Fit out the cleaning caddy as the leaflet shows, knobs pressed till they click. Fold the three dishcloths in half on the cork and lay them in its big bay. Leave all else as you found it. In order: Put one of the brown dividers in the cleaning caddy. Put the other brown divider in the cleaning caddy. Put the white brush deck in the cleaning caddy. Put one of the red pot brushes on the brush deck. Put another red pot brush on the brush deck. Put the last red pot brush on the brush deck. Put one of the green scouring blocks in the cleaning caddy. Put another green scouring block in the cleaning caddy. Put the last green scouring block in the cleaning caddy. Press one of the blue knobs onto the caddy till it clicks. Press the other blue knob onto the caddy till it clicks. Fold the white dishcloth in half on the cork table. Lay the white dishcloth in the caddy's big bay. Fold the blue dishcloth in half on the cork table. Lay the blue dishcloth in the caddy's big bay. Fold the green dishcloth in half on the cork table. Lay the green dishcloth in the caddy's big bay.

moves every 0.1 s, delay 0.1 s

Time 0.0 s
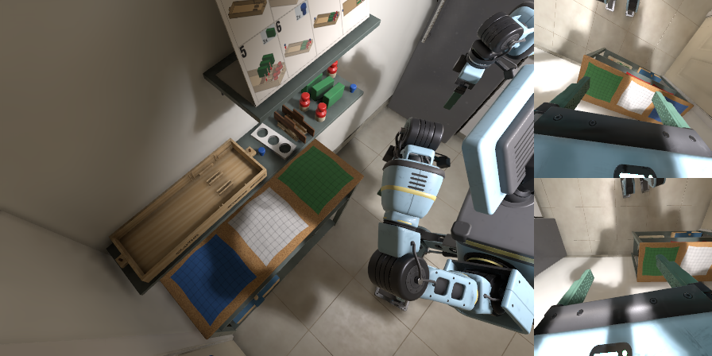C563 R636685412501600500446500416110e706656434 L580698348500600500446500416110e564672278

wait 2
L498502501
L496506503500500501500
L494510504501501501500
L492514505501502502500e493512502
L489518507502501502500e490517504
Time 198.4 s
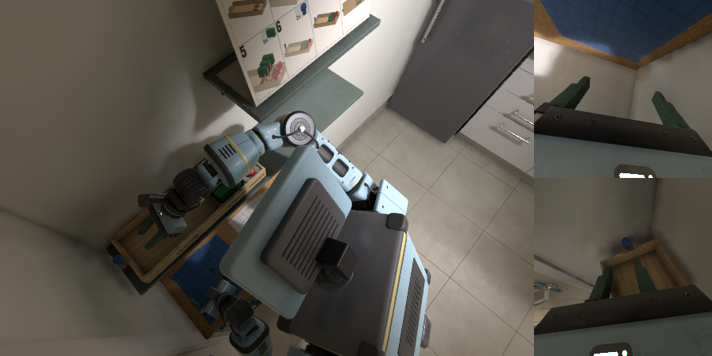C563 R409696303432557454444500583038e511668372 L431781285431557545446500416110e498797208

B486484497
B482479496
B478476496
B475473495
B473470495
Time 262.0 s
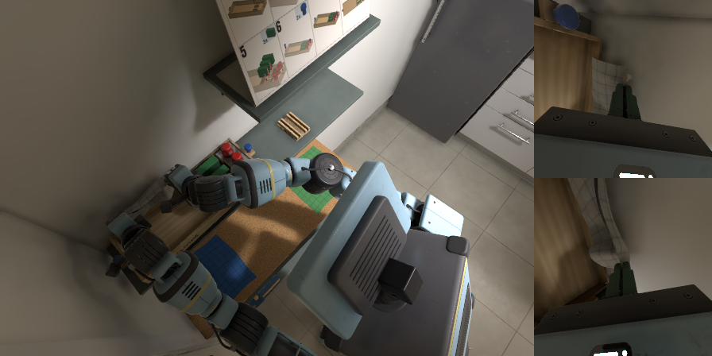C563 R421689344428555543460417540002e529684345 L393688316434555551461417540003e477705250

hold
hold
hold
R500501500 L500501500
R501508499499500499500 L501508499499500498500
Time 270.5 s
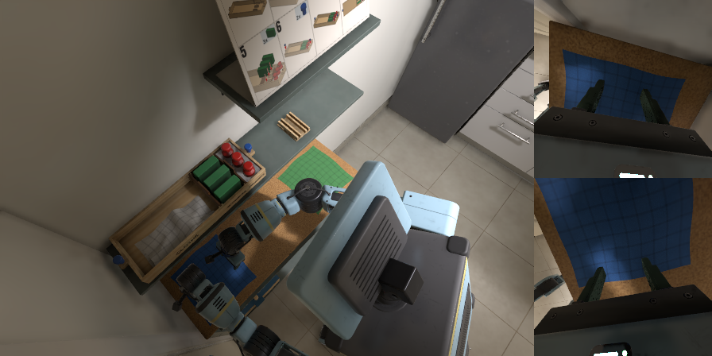C563 R450806311484598487430498571064e527740352 L419806280485598487429499571064e485765238

R496518507498500498500 L494518504
R497511505 L497511502
R499504502 L499503500500500500500
hold
L500500500
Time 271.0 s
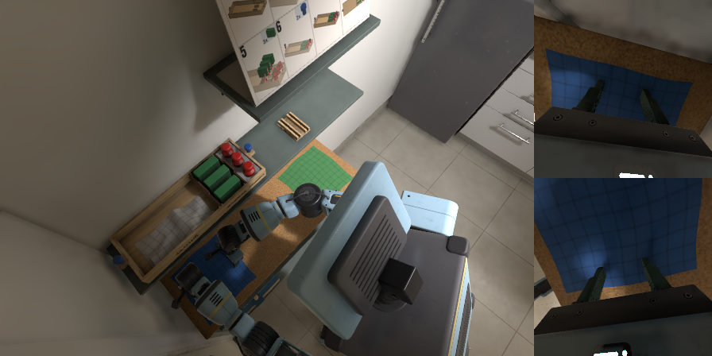C563 R448811313486598485430501571064e526743349 L417810281485598485430500571064e484762240

hold
R500501500 L500502500
R500503500 L500503500
R500504500 L500504500
R500503500 L500503500
R500503500 L500503500
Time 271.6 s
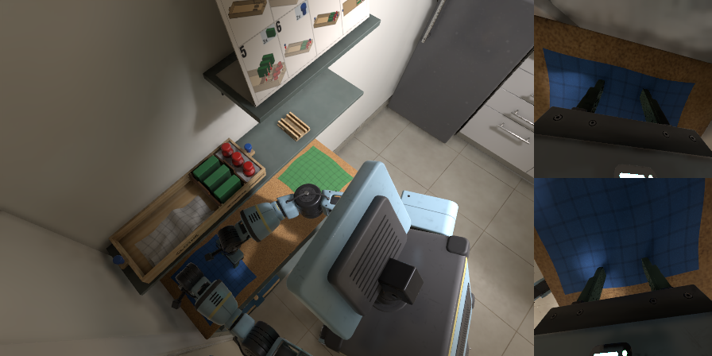C563 R448812313486598485430501571064e526743349 L417812281485598485430500571064e485762240

R500503500 L500504500
R500504500 L500504500
L500505500
hold
L500504500
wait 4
L500504500500500499500
R500503500
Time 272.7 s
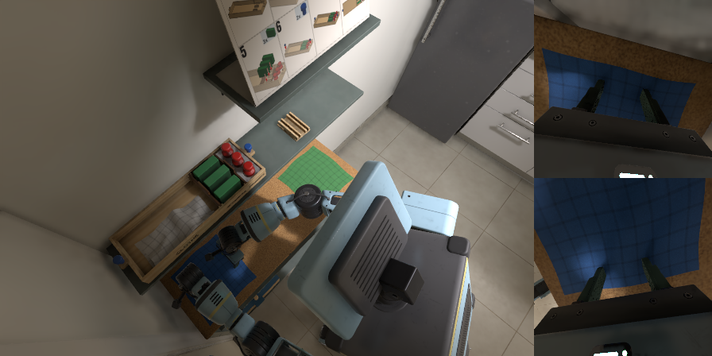C563 R448812313486598485430500571064e526743349 L417812281485598485430500571064e484762240

hold
R500504500500500500490 L500504500500500500490
R500504500500500500490 L500504500500500500490
R500503500500500500490 L500504500499500500490
R500503501500500500496 L500504500499500499497
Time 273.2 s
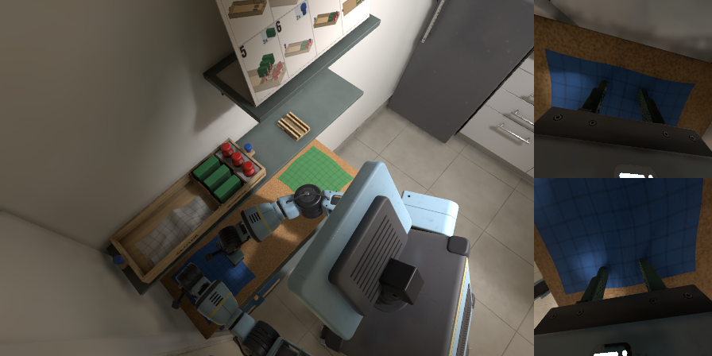C563 R449812313486598485430500571053e526743349 L417812281485598485430500571054e484762240

R500504501 L500504500500500499500
L501504499500500500503
R500504501500500500490 L500504499500500500490
R500504501500500500490
R500504501501500500497 L500504500500500499495
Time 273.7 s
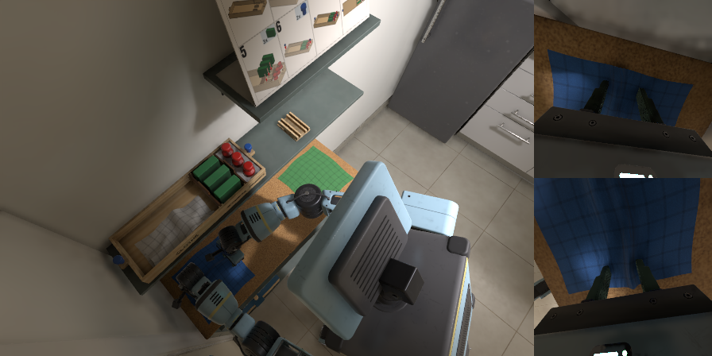C563 R449812312485598485430500571042e527743349 L417812281486598485430500571041e484762240

hold
hold
R499503501
R499503501500500500490 L500504499499500500490
R499504501500500500490
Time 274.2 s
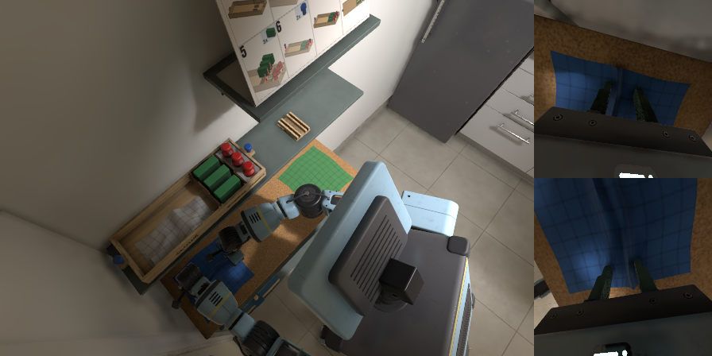C563 R449812312485598485429500571030e526743349 L417812281486598485430500571029e484762240

R500504502500500500497 L501504499500500499497
hold
hold
hold
R499503501501500500490 L500505499499500500490
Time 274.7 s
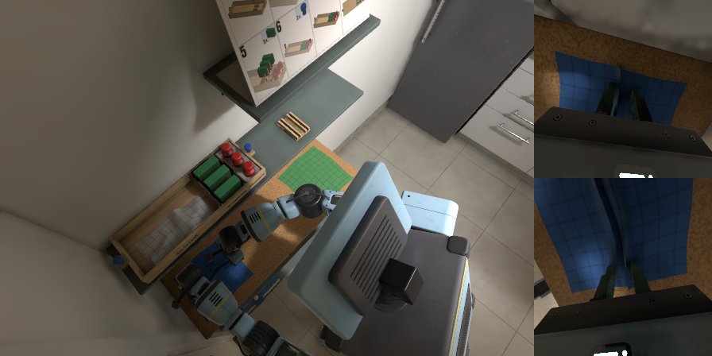C563 R449812312485598485429500571028e527743349 L417812281486598486430500571027e484762240

R499504501501500500490
R499504501500500500497 L500504499500500500497
L500504499500500499500
hold
L500504500
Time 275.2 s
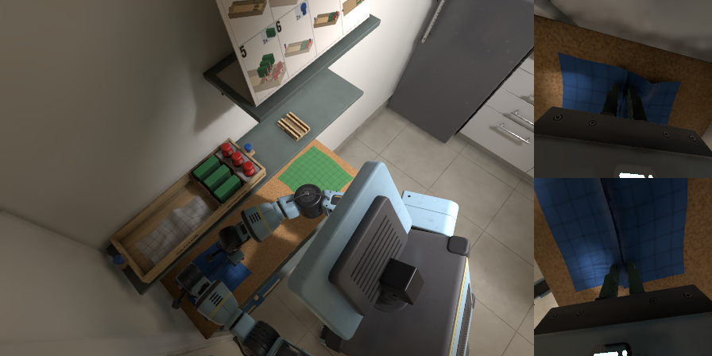C563 R449812312485598485429500571016e526743349 L417812281486598485430500571016e484762240

R500504502501500500492 L500505500500500500492
R500503502501500500492 L500504500500500500492
R500504501500501499495 L500504499499500500495
hold
R500504501500500500500
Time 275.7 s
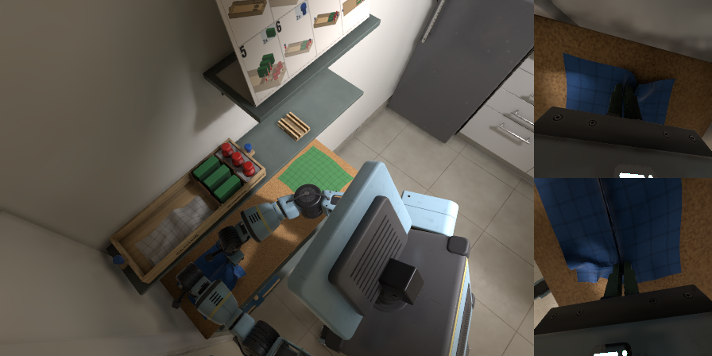C563 R448812312486598485430501571003e526743349 L417812281485598485430501571005e484762240

R500504501
hold
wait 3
R500499501501500500500 L500499500501500500500
R500493501502500501500 L500494500502500501500
R500488501502500501500 L500489500
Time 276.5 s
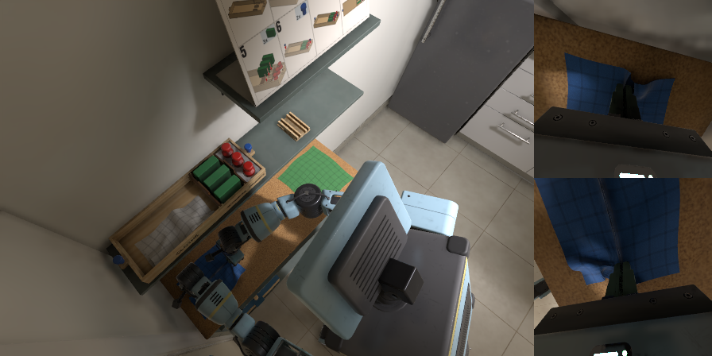C563 R448811313485598486429499571003e527743350 L417811281485598486430499571003e485763239

R500487500502500501500 L500486500502499502500
R500488500502501501500 L499486500502499502500
R499487500502501502500 L500488500502500502500
R498485501505500504500 L499485502505500504500
R498483502507500507500 L498483502507500507500
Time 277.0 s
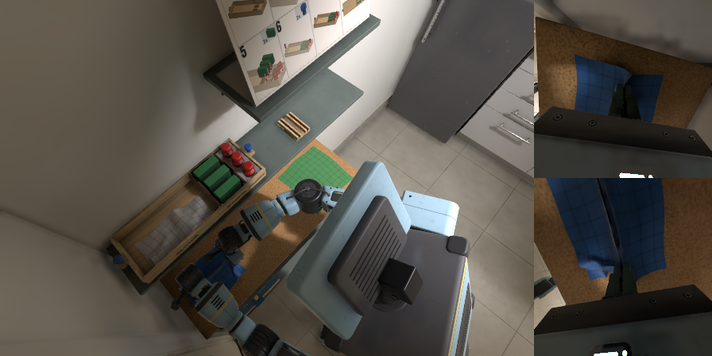C563 R448803313481598492430492571003e526738353 L417803282480598491430492571003e485765237

R498482502508500508500 L497482502508500508500
R497482503508500508500 L497482502508500508500
R497481503508500508500 L497482503508500508500
R497481502509500508500 L498482503508500508500
R497482503509500508500 L498481502508500508500
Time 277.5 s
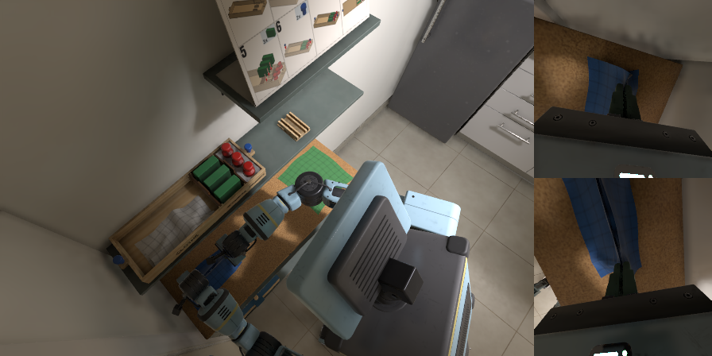C563 R447793314466594506433471568003e527732356 L416793283466594506432471568003e487771232

R497482503509500508500 L497482502508500508500
R498481503508500508500 L497482503509500508500
R498482502508500508500 L498483503508500508500
R498489501505500505500 L499489501505500505500
L499496500
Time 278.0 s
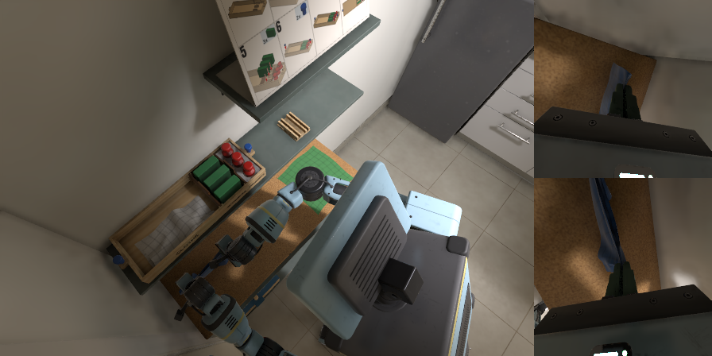C563 R445784315454587518438453563003e526726358 L415784284454587518438453563003e489774228

hold
R500500500
hold
hold
hold
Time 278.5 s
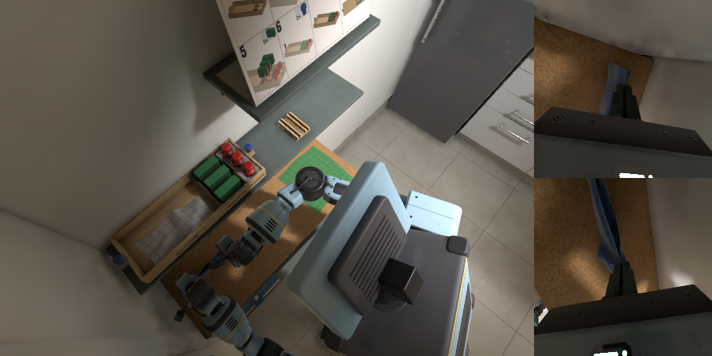C563 R445784315454587518438453563003e526726357 L414784284454587519438453563003e489774228

hold
hold
hold
hold
hold
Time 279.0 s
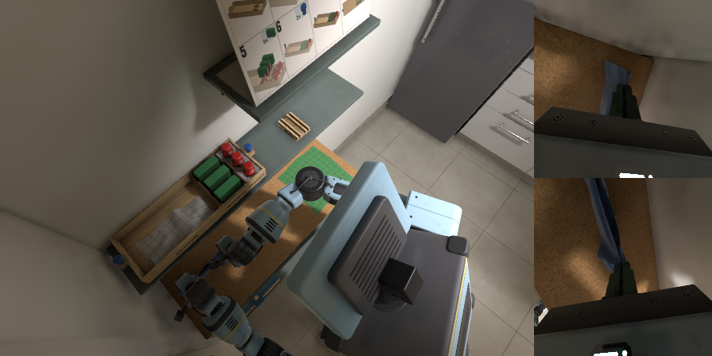C563 R445784315454587518438453563003e526726358 L414784284454587519438453563003e489774228

hold
hold
hold
hold
hold
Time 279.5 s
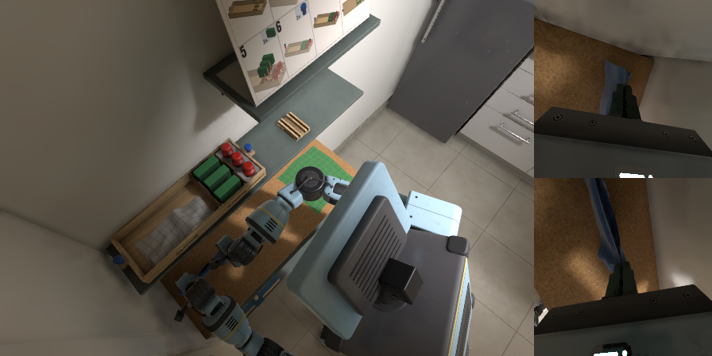C563 R445784315454587518438453563003e526726358 L414784284454587519438453563003e489774228

hold
hold
hold
hold
hold
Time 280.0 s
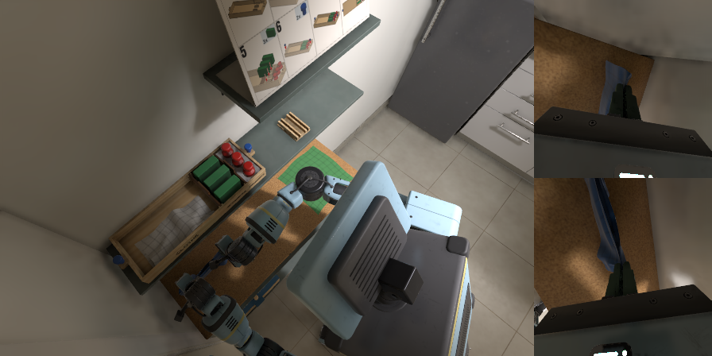C563 R445784315454587518438453563003e526726358 L414784284454587519438453563003e489774228

hold
hold
hold
hold
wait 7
R503505498501500501500 L502505498501500501500
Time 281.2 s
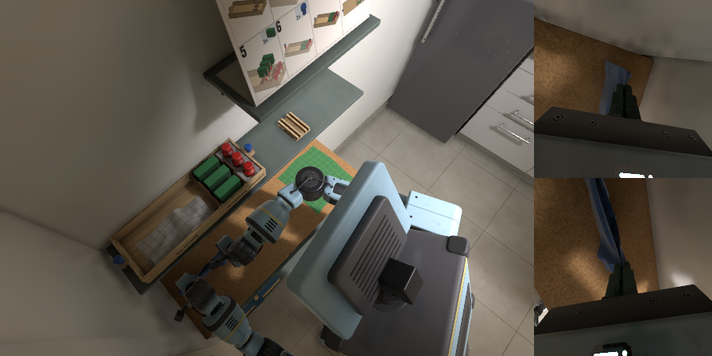C563 R445784315454587518438453563003e526726357 L414784284454587519438453563003e489774228

R505510496502500503500 L504510496502500503500
R506512495503500503500 L505512495502500503500
R506511494503500503500 L506511495502500503500
R507512493503500503500 L507511494503499503500
R508512493503500503500 L508511493503499503500
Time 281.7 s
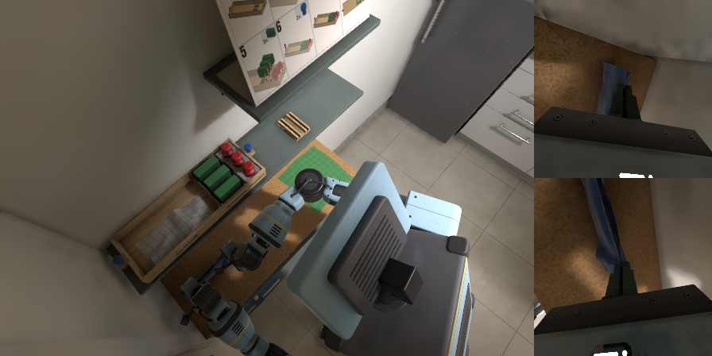C563 R448790312449583522440447561003e526729357 L417790282449583522440448560003e495781223

R509511493503500503500 L509510492503500503500
R509510492503500503500 L509510492503500503500
R509510492503500503500 L509511492503500503500e516513490
R509511492503500502500 L509511492503500503500
R509511492503500502500 L509511493503500503500
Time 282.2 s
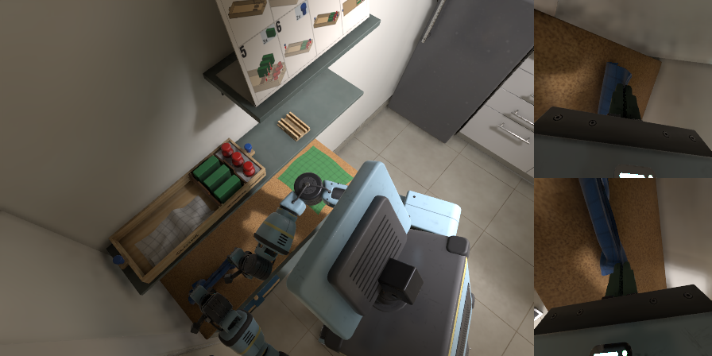C563 R453796308445579526443441557003e526733355 L422796277445579526443441557003e503788216

R509511493503500503500 L508511492502500503500
R509510493503500503500 L508511492502500503500
R509510493503500503500 L509510493503500503500
R509510493503500503500 L509510493503500503500
R509511492503500503500 L509511492503500503500
